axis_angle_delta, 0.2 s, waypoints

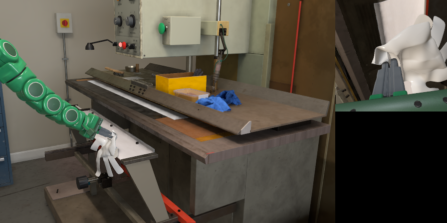R 801 300 835, 84 8 -53, -53 -5 -85, 2. Camera 306 -976 1295, 51 82 -25, 85 -52 1

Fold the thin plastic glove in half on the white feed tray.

position: -0.1 0.0 -1.2; rotation: 0.10 0.99 -0.01 0.5; gripper: 0.5
